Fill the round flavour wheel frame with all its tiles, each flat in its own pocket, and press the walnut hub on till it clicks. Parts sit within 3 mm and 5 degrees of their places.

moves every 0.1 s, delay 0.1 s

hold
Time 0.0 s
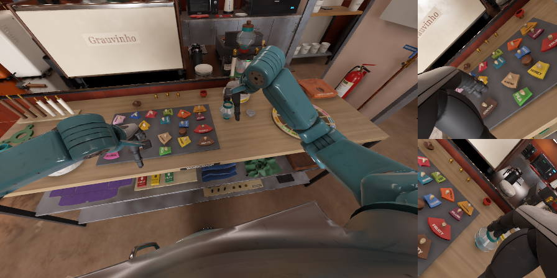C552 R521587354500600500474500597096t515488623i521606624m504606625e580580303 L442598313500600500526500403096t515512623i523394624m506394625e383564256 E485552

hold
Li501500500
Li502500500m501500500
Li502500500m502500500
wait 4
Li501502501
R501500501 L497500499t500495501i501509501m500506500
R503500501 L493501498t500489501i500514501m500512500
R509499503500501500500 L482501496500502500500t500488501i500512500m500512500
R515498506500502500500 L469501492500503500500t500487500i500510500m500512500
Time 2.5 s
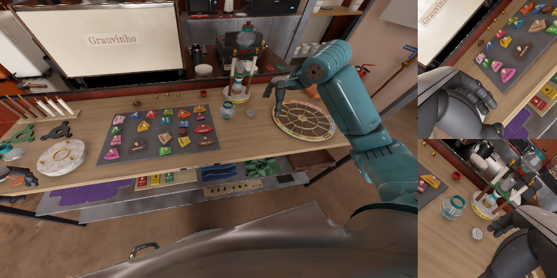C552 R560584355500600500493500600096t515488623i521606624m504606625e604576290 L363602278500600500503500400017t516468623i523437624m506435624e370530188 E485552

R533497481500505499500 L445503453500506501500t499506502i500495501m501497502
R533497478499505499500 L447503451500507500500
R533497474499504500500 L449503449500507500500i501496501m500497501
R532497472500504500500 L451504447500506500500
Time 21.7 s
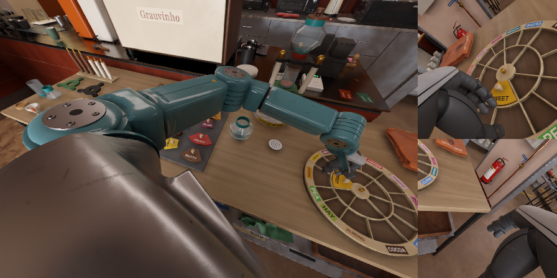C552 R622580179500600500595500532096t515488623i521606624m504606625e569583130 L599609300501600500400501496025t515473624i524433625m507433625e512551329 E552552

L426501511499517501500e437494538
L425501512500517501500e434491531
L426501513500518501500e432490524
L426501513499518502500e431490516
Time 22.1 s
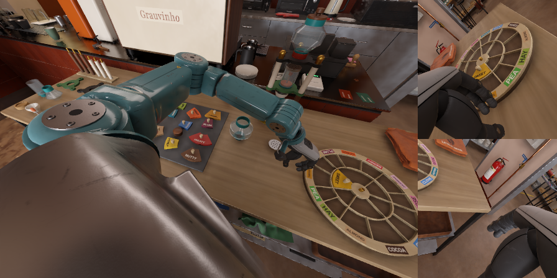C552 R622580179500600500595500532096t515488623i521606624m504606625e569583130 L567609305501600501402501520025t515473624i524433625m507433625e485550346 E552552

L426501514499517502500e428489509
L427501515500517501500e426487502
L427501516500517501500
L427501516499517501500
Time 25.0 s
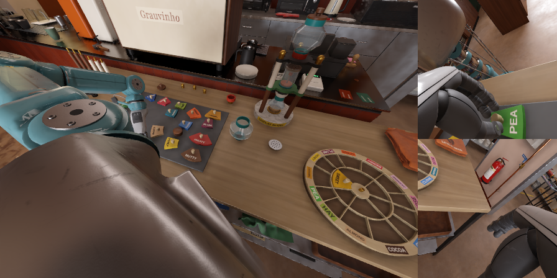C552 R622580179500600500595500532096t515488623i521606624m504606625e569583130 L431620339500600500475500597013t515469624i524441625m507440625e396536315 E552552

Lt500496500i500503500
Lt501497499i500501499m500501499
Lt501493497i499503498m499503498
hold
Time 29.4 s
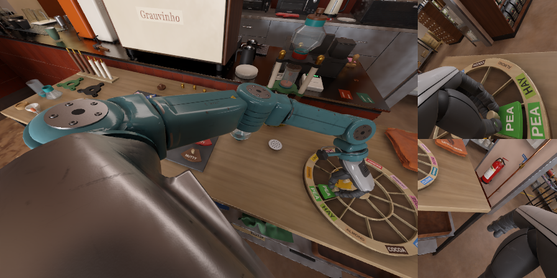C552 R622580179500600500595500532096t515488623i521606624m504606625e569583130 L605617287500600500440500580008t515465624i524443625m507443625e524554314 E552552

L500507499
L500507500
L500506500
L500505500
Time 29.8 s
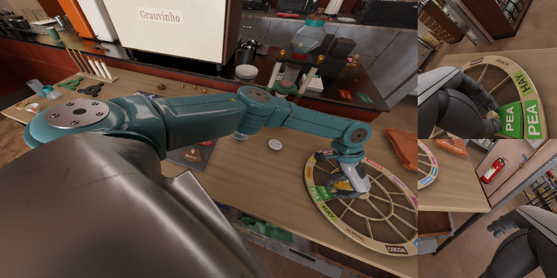C552 R622580179500600500595500532096t515488623i521606624m504606625e569583130 L605620287500600500439500579008t515465624i524443625m507443625e524556313 E552552

L500504500
L500503500
hold
hold
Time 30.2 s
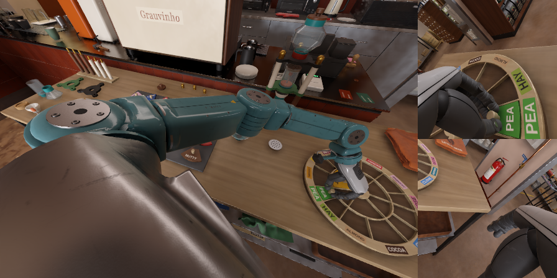C552 R622580179500600500595500532096t515488623i521606624m504606625e569583130 L605621287500600500439500579008t515465624i523443625m507443625e524557313 E552552

Lt499495499i500502500
Lt500498500i500501500m500501500
Lt500501500i500499500m500499500
Li500498500m500498500
Lt500502500i500498500m500498500
Lt500502500i500497500m500497500
Lt500506500i500494500m500493500
Li500493500m500492500
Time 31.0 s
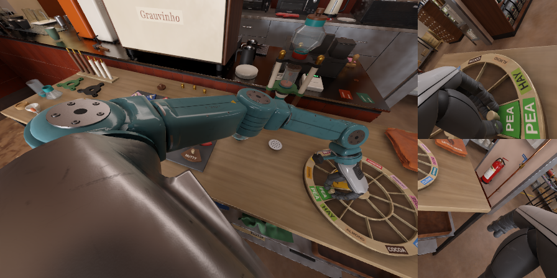C552 R622580179500600500595500532096t515488623i521606624m504606625e569583130 L605621287500600500439500579013t515468624i524440625m507440625e524557313 E552552

hold
Li500497500
hold
hold
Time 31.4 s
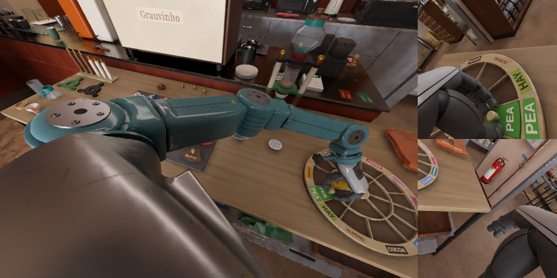C552 R622580179500600500595500532096t515488623i521606624m504606625e569583130 L605621287500600500439500579025t515473624i524433625m507433625e524557313 E552552

hold
L500499500
L500498500
L500495500
L500492500
L498487501
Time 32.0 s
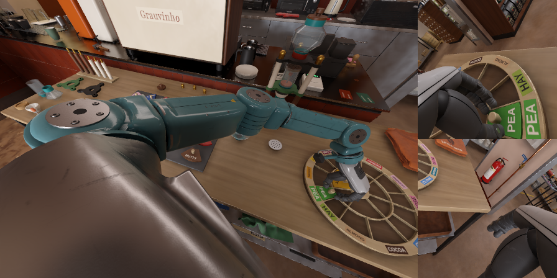C552 R622580179500600500595500532096t515488623i521606624m504606625e569583130 L605620287500600500439500579026t515473624i524433625m507433625e524556313 E552552

L493482502
L481479505e484483529
L468480507500501500500e473481539
L451485512e459483547
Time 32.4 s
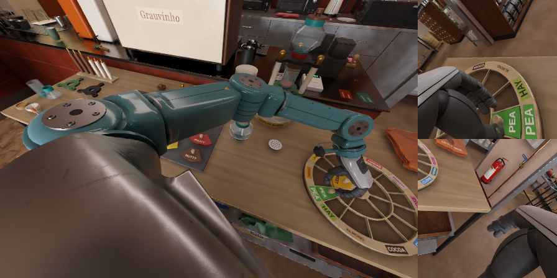C552 R622580179500600500595500532096t515488623i521606624m504606625e569583130 L599612288500600500439500579026t515473624i524433625m507433625e520552320 E552552

L438492515500502500500e450487547
L431496518e441490544
L428499520499502501500e438493537
L427501522499502501500e435494530
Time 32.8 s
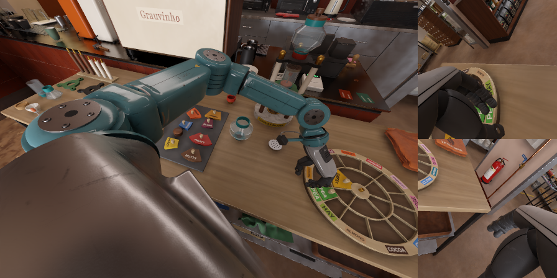C552 R622580179500600500595500532096t515488623i521606624m504606625e569583130 L573609295501600501441500581026t515473624i524433625m507433625e500545340 E552552

L428501523499502501500e432495523
L428501524500502501500
L429500526500502501500
L429501528500502501500
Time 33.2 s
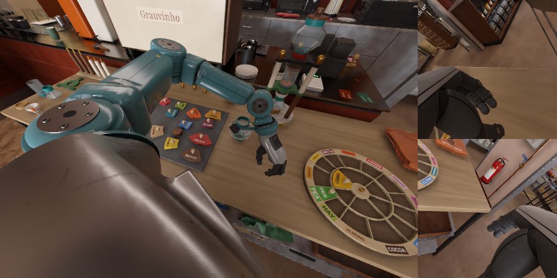C552 R622580179500600500595500532096t515488623i521606624m504606625e569583130 L543609304501600500443500582026t515473624i524433625m507433625e471543350 E552552

L429501529500502501500
L430501530500502502500
L431501532500502502500
L431501534500503501500
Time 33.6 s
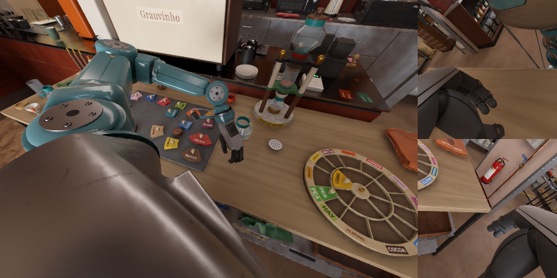C552 R622580179500600500595500532096t515488623i521606624m504606625e569583130 L513609316501600500445500583026t515473624i524433625m507433625e438542347 E552552

L432501535
L432501536500502501500
Re500499500 L433501538500502501500e461495468
L433500539500502501500e469498471
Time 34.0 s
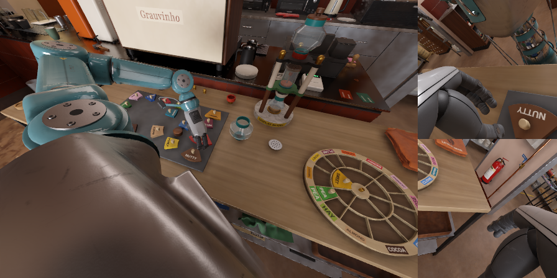C552 R622580179500600500595500532096t515488623i521606624m504606625e569583130 L485609331501600500447500585026t515473624i524433625m507433625e413539334 E552552

L434500540500502501500e477499476
L435501541500502501500e485498483
L437502542500502501500e493499492
L443505539501502501500e499499499
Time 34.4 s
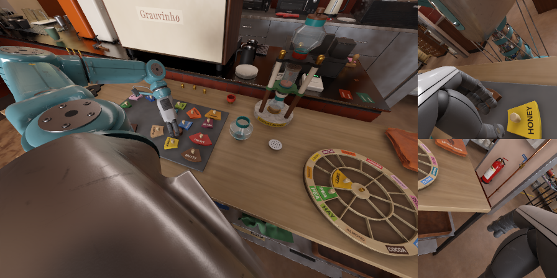C552 R622580179500600500595500532096t515488623i521606624m504606625e569583130 L458609347501600499449501586026t515473624i524433625m507433625e403538323 E552552

L451508534501502501500e503502504
L464512525e506502507
L478514517
L488513509
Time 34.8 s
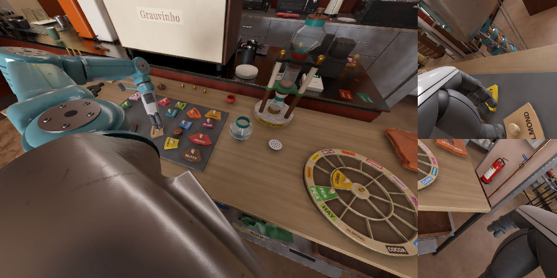C552 R622580179500600500595500532096t515488623i521606624m504606625e569583130 L440613359501600500451501587026t515473624i524433625m507433625e403539324 E552552

L496510504
hold
hold
L500500500
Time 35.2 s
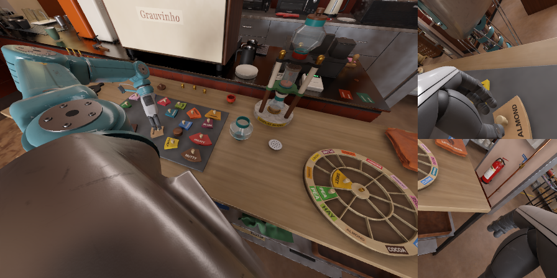C552 R622580179500600500595500532096t515488623i521606624m504606625e569583130 L438616361500600500451500587026t515473624i524433625m507433625e405539326 E552552

hold
L499501500t501497500i500503500m500503500
L500506500t501494500i500509500m500509500
L500511500i500505500m500508500
L500514500t500496500i500506500m500506500
L500513500t500496500i500504500m500504500
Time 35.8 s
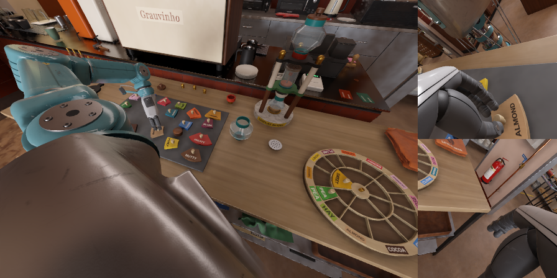C552 R622580179500600500595500532096t515488623i521606624m504606625e569583130 L438619361500600500451500587014t515468624i524439626m507439626e406539327 E552552

L500509500t500496500
L500503500t500499499i500501499m500501499
Lt500496498i499503498m499502498
Lt500493497i499504498m499503498
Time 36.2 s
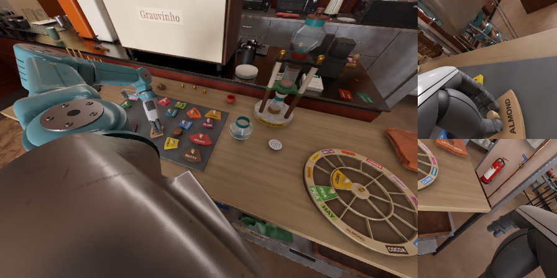C552 R622580179500600500595500532096t515488623i521606624m504606625e569583130 L438622361500600500451500587009t515466625i524442626m507442626e407539328 E552552

Li499503499
hold
L500499500t501495499
L500495500
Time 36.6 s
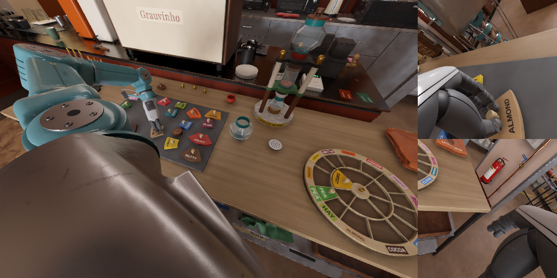C552 R622580179500600500595500532096t515488623i521606624m504606625e569583130 L438622361500600500451500587008t515465623i524442625m506443625e407539328 E552552

L501490500
L504484497
L510478493500499500500
L522476486500497500500
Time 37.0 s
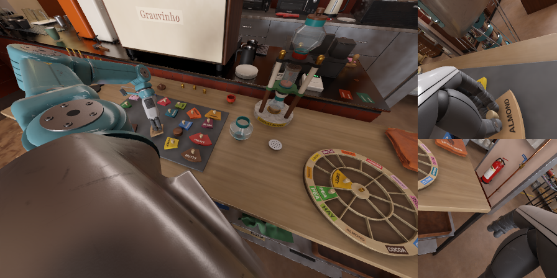C552 R622580179500600500595500532096t515488623i521606624m504606625e569583130 L438619360500600500451500587008t515465624i524442625m506443625e405539326 E552552

L535477478500495500500
L547482470499494500500e494500493
L556487464499493500500e498502497
L561493462500492499500
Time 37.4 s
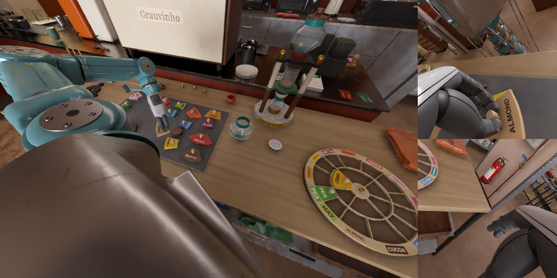C552 R622580179500600500595500532096t515488623i521606624m504606625e569583130 L452609352499600500446499584008t515465624i524442625m506443625e402538322 E552552

L563498461500492499500
L564500461499492499500
L564500461499491499500
L565500461499491499500
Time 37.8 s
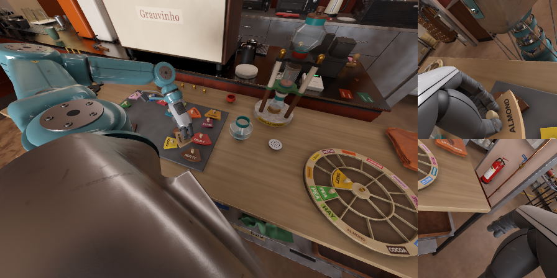C552 R621579179500600500595500532096t515488623i521606624m504606625e569583130 L478607335499600501436499577008t515465624i524442625m506443625e405537326 E552552

L565501462499492499500t499494498i499504499
L566501463500492499500e549507535
L566500463500491499500e559506533
L567500464500491499500e567505530
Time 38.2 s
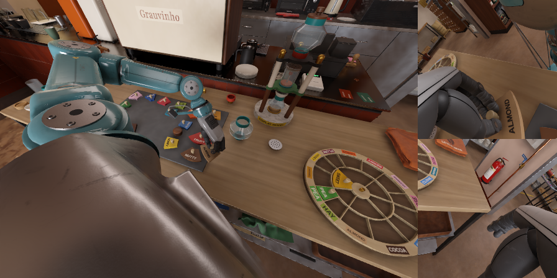C552 R621580179500600500595500531096t515488623i521606624m504606625e569583130 L505607319499600500427499569008t515465624i523443625m506443625e422541340 E552552

L567501464499492499500e574506524
L567501465500492499500
L567500465500491499500
L568500466500491499500
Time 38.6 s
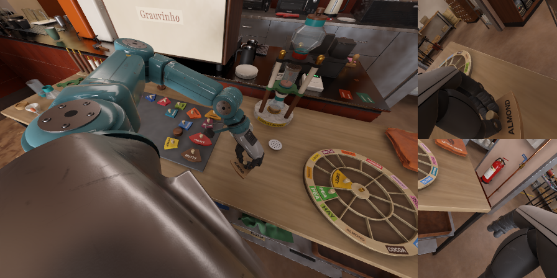C552 R622580179500600500595500531096t515488623i521606624m504606625e569583130 L533607304499600500419499559008t514465624i523443625m506443625e452543350 E552552

L568501467500492499500
L569501467500492499500e575507481
L569501467500491499500e571506474
L569500468501491499500e566506467
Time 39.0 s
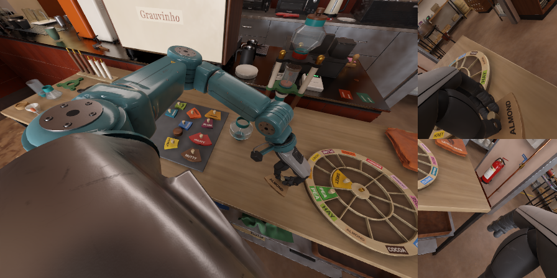C552 R622580179500600500595500531096t515488623i521606624m504606625e569583130 L562607290499600499413499549007t514465623i523443625m506443625e485547346 E552552

L569501469501492499500e562506461
L569502470500492499500e558505455
L568504471500491499500e552506449
L562508474501492499500e545508446
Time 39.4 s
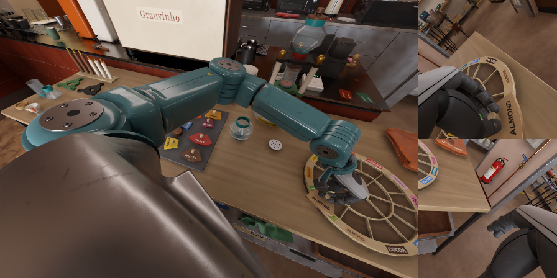C552 R622580179500600500595500531096t515488623i521606624m504606625e569583130 L590607277499600499408499538007t514465623i523443625m506443625e512548331 E552552

L553513477501494499500e535514447
L538517484501495499500t501495499e522520456
L524519491
L512517496
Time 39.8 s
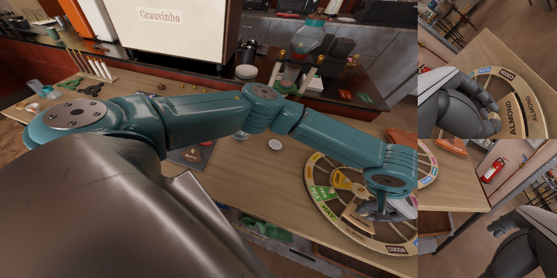C552 R622580179500600500595500531096t515488623i521606624m504606625e569583130 L612612267499600500404499529007t514465623i523443625m506443625e527554309 E552552

L505512499500499499500
L502506501
hold
L500501500
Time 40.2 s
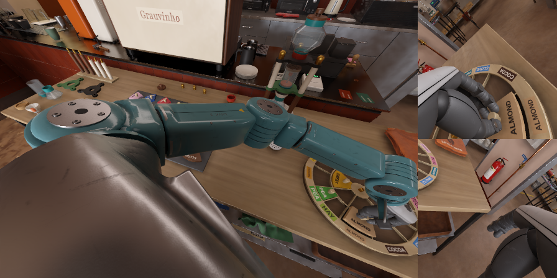C552 R622580179500600500595500532096t515488623i521606624m504606625e569583130 L616617266500600500404500528007t514465624i523443625m506443625e528557304 E552552

hold
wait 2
L500500499500502500500
L500501498500503500500
hold
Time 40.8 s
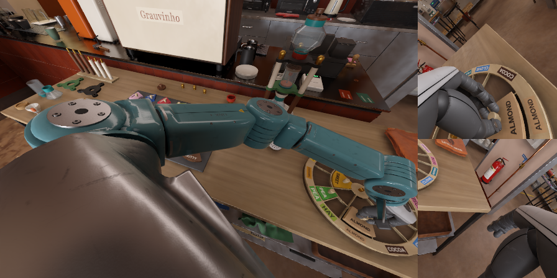C552 R622580179500600500595500532096t515488623i521606624m504606625e569583130 L616617266500600500404500529007t514465624i523443625m506443625e528558304 E552552

L499502500500501500500
L499504500
L500505500
L501505500
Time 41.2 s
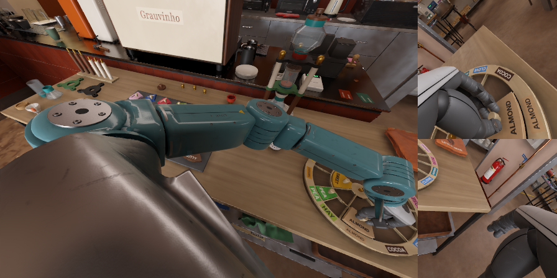C552 R622580179500600500595500532096t515488623i521606624m504606625e569583130 L616618266500600500405500531007t514465624i523443625m506443625e528558304 E552552

L500505500
L500505500
hold
L500501500
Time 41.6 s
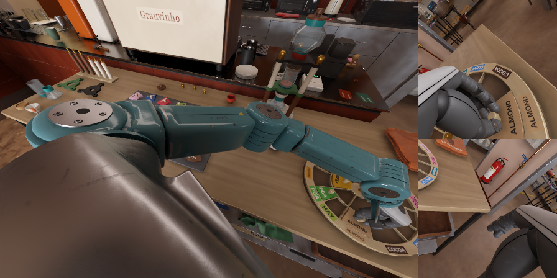C552 R622580179500600500595500532096t515488623i521606624m504606625e569583130 L616620265500600500405500531007t514465624i523443625m506443625e528559303 E552552

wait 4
L499501500
hold
hold
L500501500t501496499i500502499m500502500
Lt500499500i500501500m500501500
Lt500501500i500499500m500499500
Lt500501500i500499500
Lt500502500i500498500m500498500
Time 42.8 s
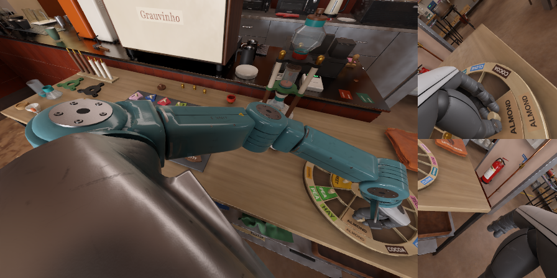C552 R622580179500600500595500532096t515488623i521606624m504606625e569583130 L616621266500600500405500531009t514466624i524442625m506442625e528560303 E552552

Lt500503500i500497500m500497500
Lt500506500i500493500m500493500
Li500493500m500493500
Lt501504500
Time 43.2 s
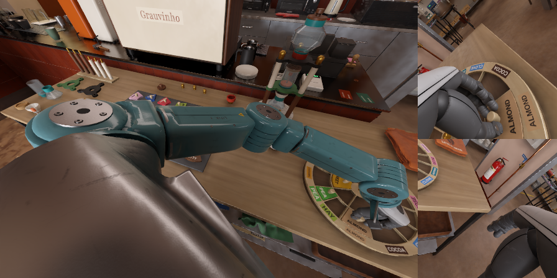C552 R622580179500600500595500532096t515488623i521606624m504606625e569583130 L616621265500600500405500531019t514470624i524437625m506437625e528560303 E552552

Li500497500
hold
L500499500m501499500
L500498500
L500496501
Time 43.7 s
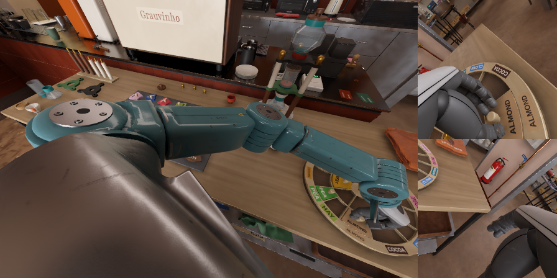C552 R622580179500600500595500532096t515488623i521606624m504606625e569583130 L616621265500600500405500531025t515473624i524433625m506433625e528560303 E552552

L500492501
L498486501
L494481502500501500500
L483480508500502500500
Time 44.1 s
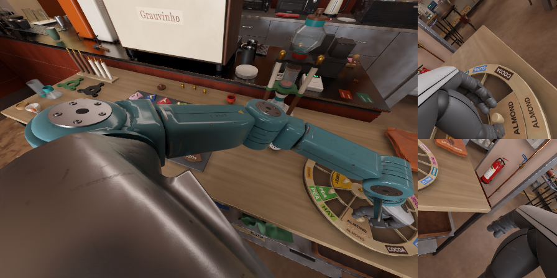C552 R622580179500600500595500532096t515488623i521606624m504606625e569583130 L615617266500600500405500531026t515473624i524433625m507433625e528558305 E552552

L471482514500503500500e483488537
L457487521500504501500
L445493526500505501500
L438498529500506501500
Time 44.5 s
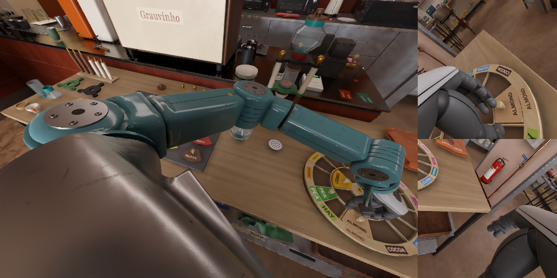C552 R622581179500600500595500532096t515488623i521606624m504606625e569583130 L604610271500600500406500535026t515473624i524433625m507433625e520554319 E552552

L435500530500507501500e447497547
L434501531500507501500e443495542
L434501531499507501500e438494536
L433501531500507501500e435495529
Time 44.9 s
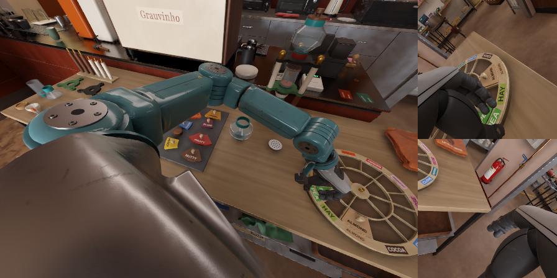C552 R622580179500600500595500532096t515488623i521606624m504606625e569583130 L577609284501600500410501543026t515473624i524433625m507433625e498553339 E552552

L433501531500507501500e431492523
L433501531500507501500e428490516
L434500531499507501500e426488508
L434501531500507501500e425487500
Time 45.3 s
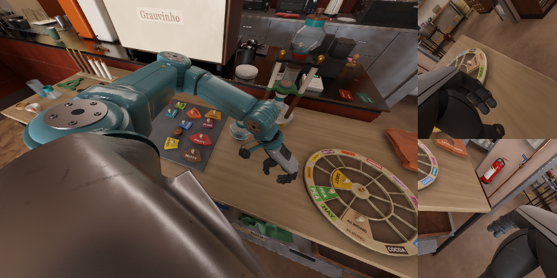C552 R622580179500600500595500532096t515488623i521606624m504606625e569583130 L549609297501600500414501552026t515473624i524433625m507433625e469549350 E552552

L434501531500507501500
L434501531500507501500
L434501531500506501500
L434501531500506501500
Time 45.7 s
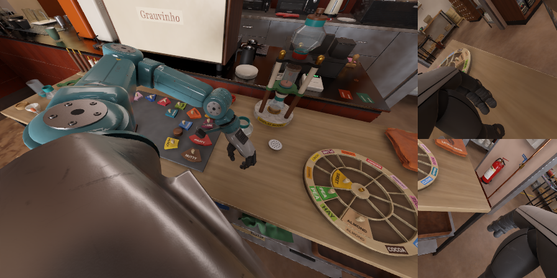C552 R622580179500600500595500532096t515488623i521606624m504606625e569583130 L521609310501600500420501560026t515473624i524433625m507433625e436544346 E552552

L434501531500507501500
L434501532500507501500
L434500532500507501500e459491463
L434500532500507501500
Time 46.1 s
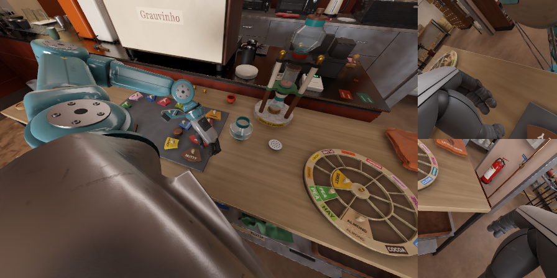C552 R622580179500600500595500532096t515488623i521606624m504606625e569583130 L494609323501600500426500567026t515473624i524433625m507433625e411538332 E552552

L434501532500507501500
L433501532500507501500
L433500532500507501500
L433500532500507501500
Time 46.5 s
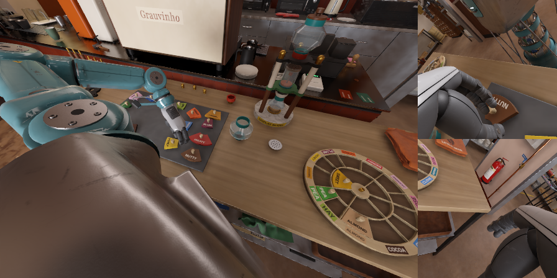C552 R622580179500600500595500532096t515488623i521606624m504606625e569583130 L466609336501600500433500574026t515473624i524433625m507433625e399535318 E552552

L433501532500507501500e495501492
L433501531500506501500e498503497
L433501531500506501500
L433501532500507501500
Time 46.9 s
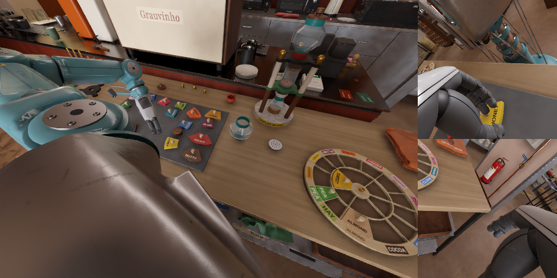C552 R622580179500600500595500532096t515488623i521606624m504606625e569583130 L438609349501600500440501580026t515473624i524433625m507433625e396534314 E552552

L435501531500507501500
L441505528501506501500
L449510524501505501500
L463513518500504501500
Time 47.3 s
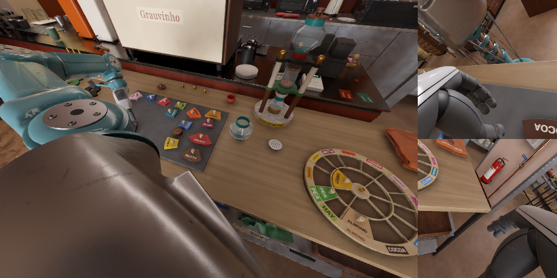C552 R622580179500600500595500532096t515488623i521606624m504606625e569583130 L411610361501600500447501585026t515473624i524433625m507433625e400536320 E552552

L477514512
L488513507501502502500
L494509504
L498505501
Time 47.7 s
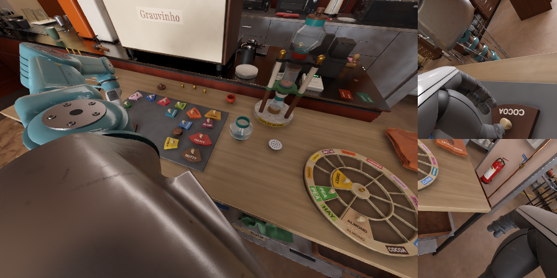C552 R622580179500600500595500532096t515488623i521606624m504606625e569583130 L400615366501600499451501587026t515473624i524433625m507433625e408540329 E552552

hold
hold
hold
L500506501t500496500i500504500m500505500
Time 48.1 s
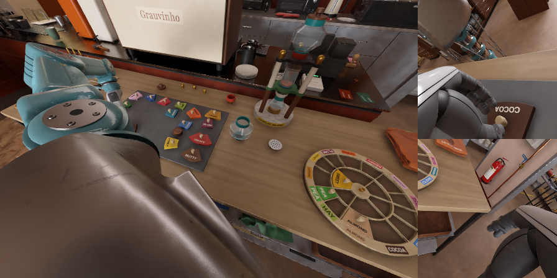C552 R622580179500600500595500532096t515488623i521606624m504606625e569583130 L400616367500600500451500587026t515473624i524433625m507433625e409540330 E552552

L501512501t500490500i500510500m500511500
L501514501t500498500i500501500m500501500
L500512501t501494499i500502500m499502499
L500507501t500498500i500504500m500504500
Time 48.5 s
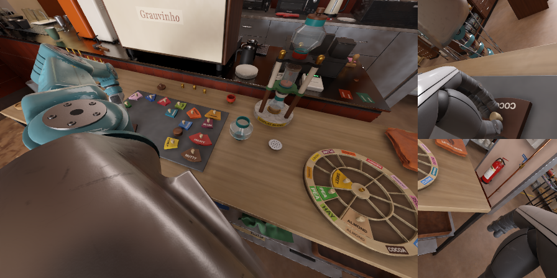C552 R622580179500600500595500532096t515488623i521606624m504606625e569583130 L400621367500600500451500587015t515468624i524438625m507438625e411542332 E552552

Li500504500m500504500
Lt500498501i500505500m500504500
Lt500499500i500501500m500500499
Lt500495498i499502499m500501499
